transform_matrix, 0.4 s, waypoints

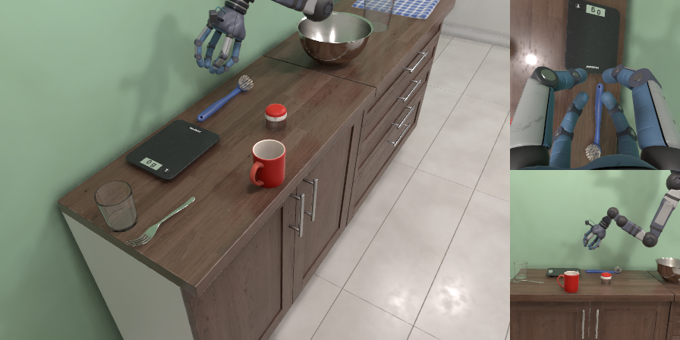R 456 -153 204, 55 -18 -82, -55 -82 -19, 33, tips 0 -25 147, 24 0 147, 0 24 146, -24 0 146. Base. Camera 1221 541 735, -60 -45 -66, -57 82 -4
matrix: 0.634 -0.545 0.548 0.456 -0.549 -0.817 -0.177 -0.153 0.544 -0.189 -0.817 0.204; gripper: 0.033; thumb: 0.000 -0.025 0.147; index: 0.024 0.000 0.147; middle: 0.000 0.024 0.146; ring: -0.024 0.000 0.146
base: 0.000 0.000 0.000

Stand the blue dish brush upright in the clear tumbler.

matrix: 0.727 -0.670 0.151 0.432 -0.669 -0.740 -0.069 -0.206 0.158 -0.051 -0.986 0.124; gripper: 0.058; thumb: 0.000 -0.037 0.147; index: 0.038 0.000 0.147; middle: 0.000 0.036 0.146; ring: -0.036 0.000 0.146
